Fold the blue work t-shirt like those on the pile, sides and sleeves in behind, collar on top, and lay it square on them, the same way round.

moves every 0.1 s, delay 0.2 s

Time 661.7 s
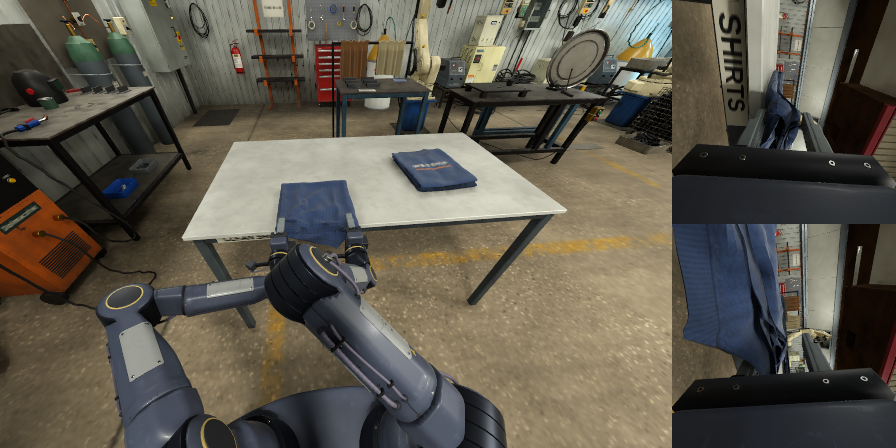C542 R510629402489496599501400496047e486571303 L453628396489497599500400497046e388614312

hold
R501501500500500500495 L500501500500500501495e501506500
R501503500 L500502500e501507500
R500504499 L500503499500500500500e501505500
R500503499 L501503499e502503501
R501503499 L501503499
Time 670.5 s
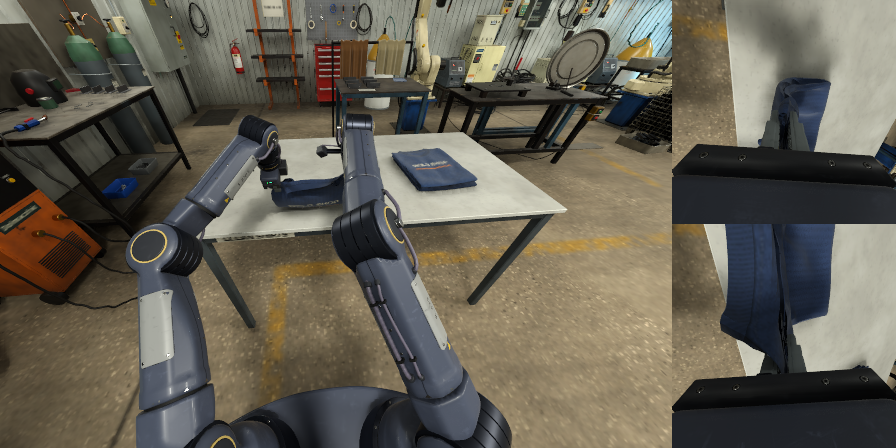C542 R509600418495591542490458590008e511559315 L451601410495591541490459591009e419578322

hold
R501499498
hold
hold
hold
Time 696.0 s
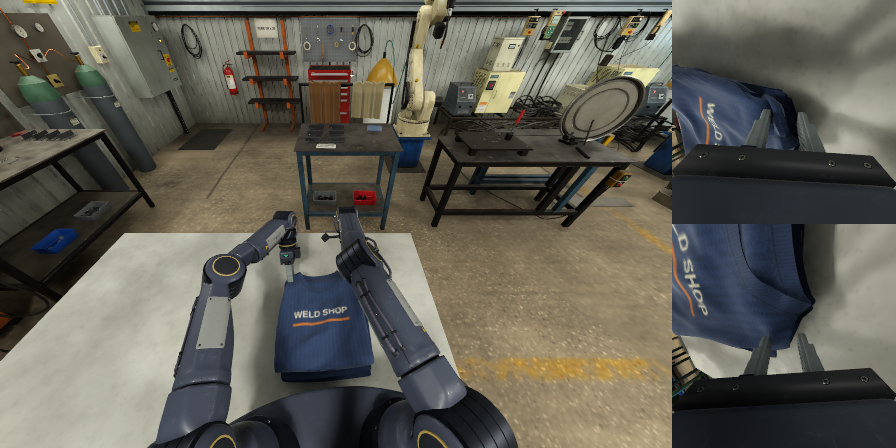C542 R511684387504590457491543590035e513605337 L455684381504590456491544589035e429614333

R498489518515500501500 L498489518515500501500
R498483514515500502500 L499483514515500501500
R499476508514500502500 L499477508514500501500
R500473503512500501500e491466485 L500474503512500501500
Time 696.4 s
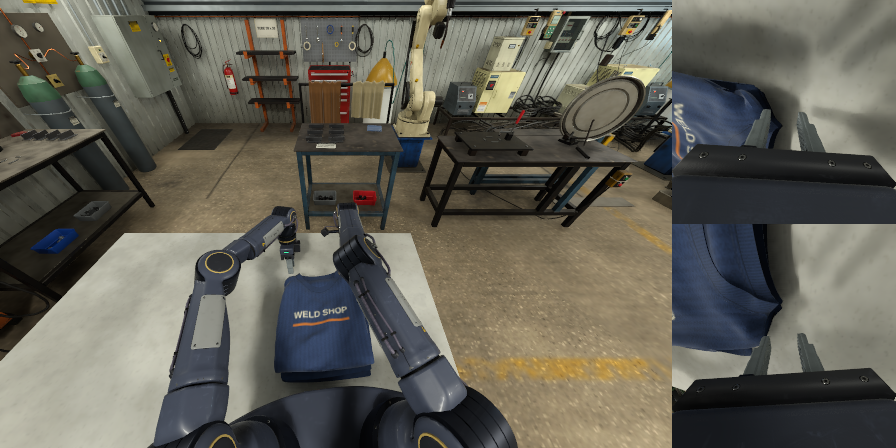C542 R511682395502597476491524597035e509596334 L454681390502597476491524597035e424606331

R500474500510500501500 L500473500510500501500
R501478499507500501500 L500477499507500501500
R501487499504500500500 L501487499
L501495499501499500500
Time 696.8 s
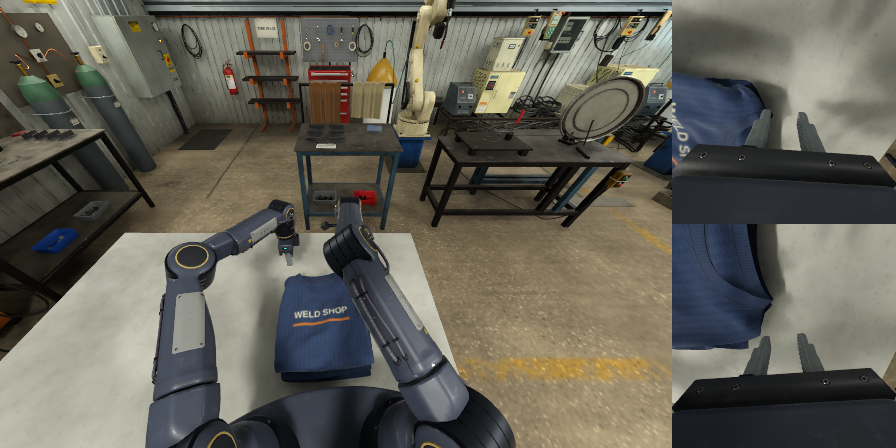C542 R510671397500600493491507599035e505583328 L454671392501600493491507599035e417596328

hold
hold
B499500500
B493500500
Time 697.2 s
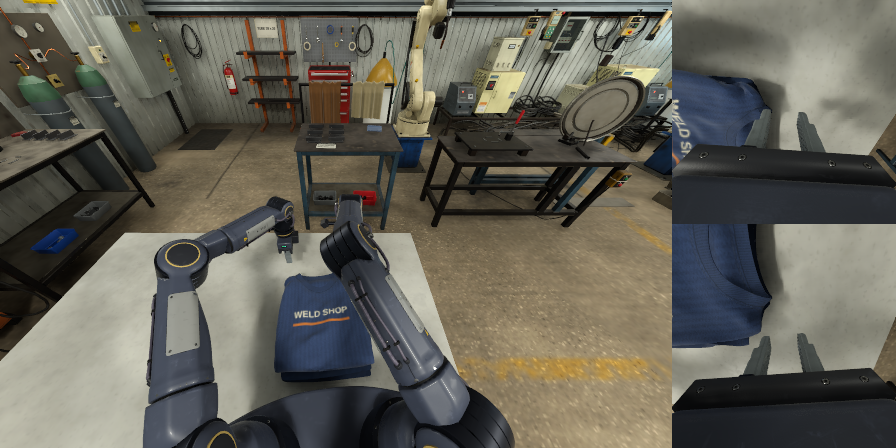C542 R510669397500600495491505599035e505582327 L454669392501600495490505599035e416595327

B480500500
B466500499
B453500499
B444501499
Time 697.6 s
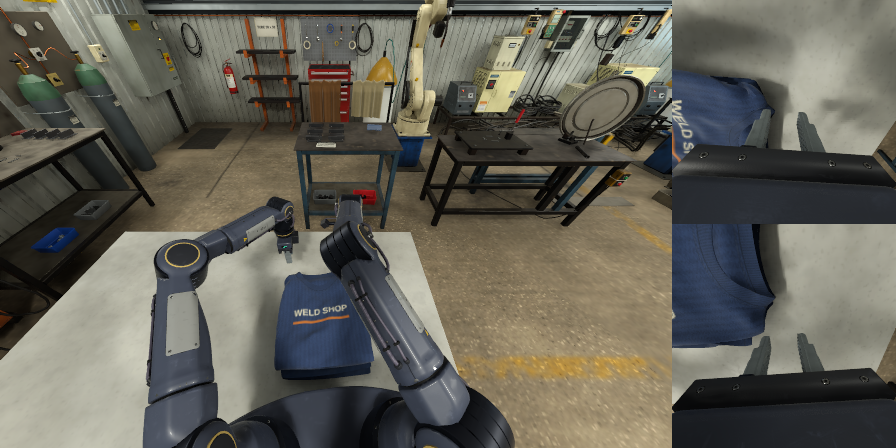C542 R511669396500600494491506599035e505581323 L454669391501600494490506599035e416595323

B441501499
R500500500 B440501499
B443500499
B448500499
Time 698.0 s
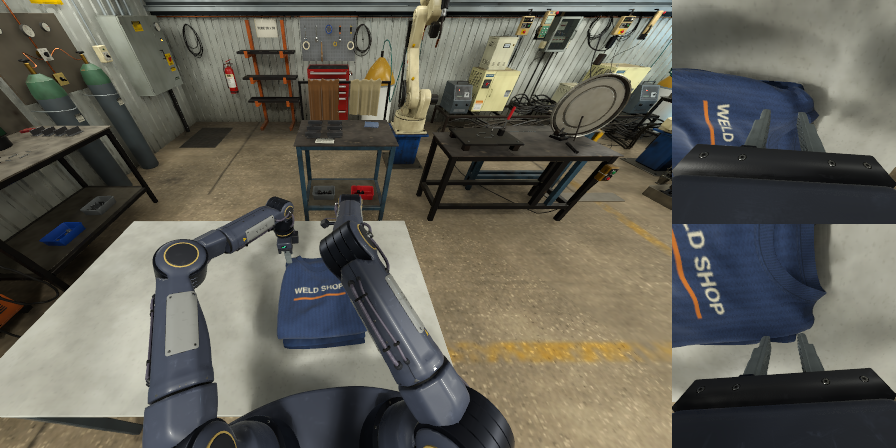C542 R511669397500600495491505599035e505581327 L454669392501600495490505599035e416595327

B459500499
B471500500
B487500500
hold
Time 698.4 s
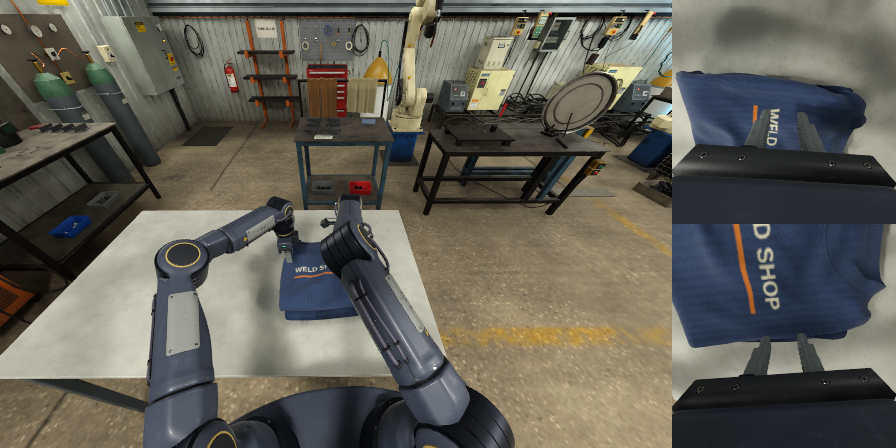C541 R510669398500600495491505599035e505582327 L454669393501600495490505599035e416596328

hold
hold
hold
hold
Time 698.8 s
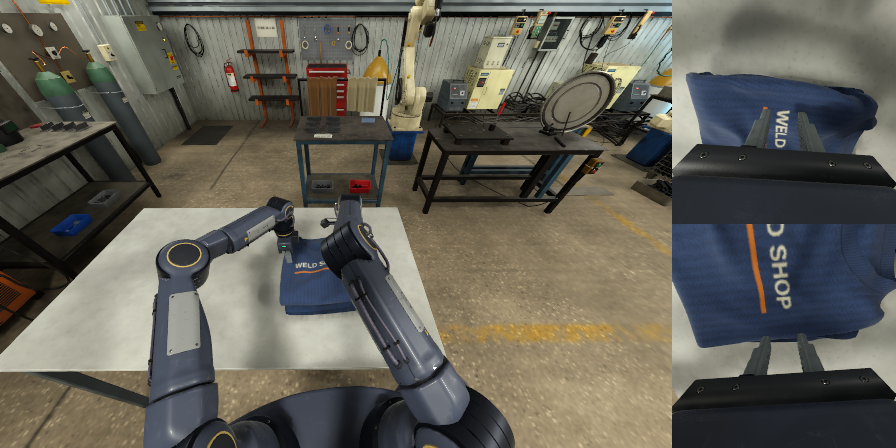C542 R510669398500600495491506599035e505582327 L454669392501600494490506599035e417596327

hold
hold
R500499495500500500504 L501499495500500500505
R500499490501500500514 L502499491501500500514
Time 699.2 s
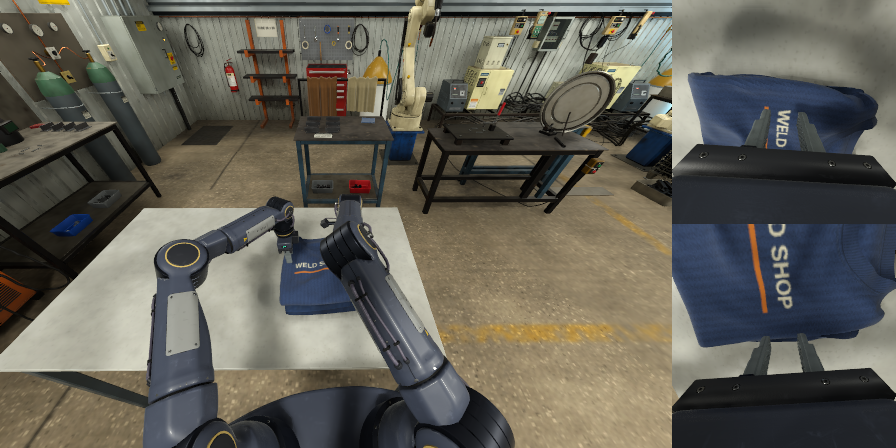C542 R510669397500600495491505599035e505582327 L454669392501600495490506599035e416595327

R499499485 L502499486
R498500481501500500528 L502499482501500500528
R498501477502499500500 L503500479502500500500
R498501475502499500522 L503501477502500500533
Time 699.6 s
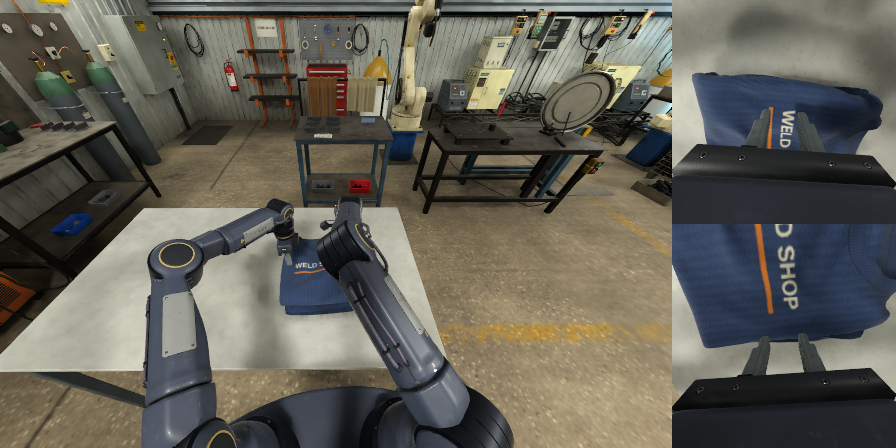C542 R510669393500600496491504599052e502578323 L454669388501600495490505599040e412593325

R499501474502499500500 L504502475502500500500
R499503474502500500508 L503503476502500501509
R500506474 L503506477
R501509475501500500500 L503509479501500500500
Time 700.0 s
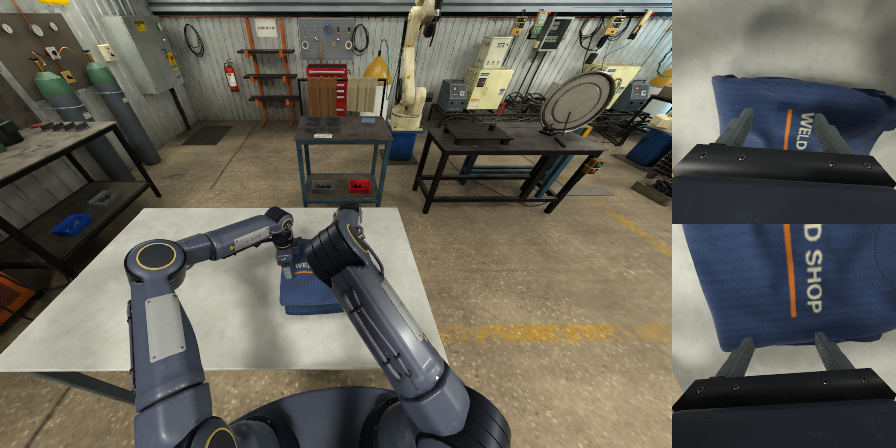C542 R509670384500600498490502599081e499572317 L455670380500600498490502599080e408589322

R502512481 L503512483
R502513486 L502512488
R502512490 L501512492
R502509494 L501509496
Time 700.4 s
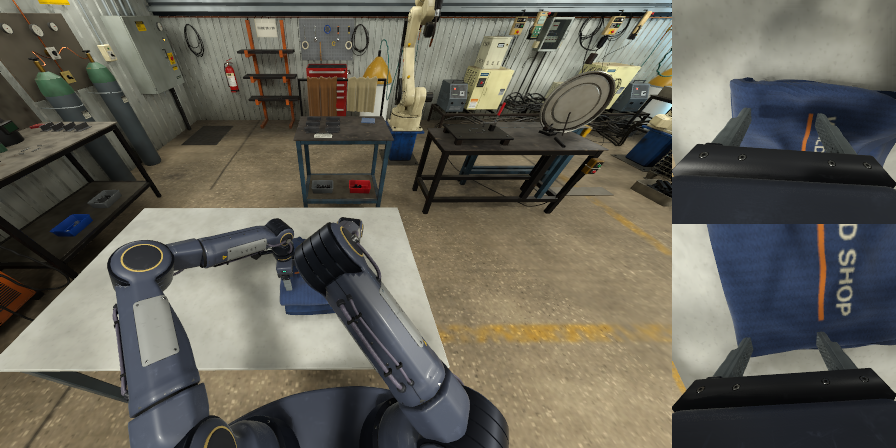C542 R509674374500600500490500599085e496569312 L457674371500600500490500599085e404588320

R502510497 L501510498
R502512498 L501512498
R501513499 L501513499
R500512499 L501512499
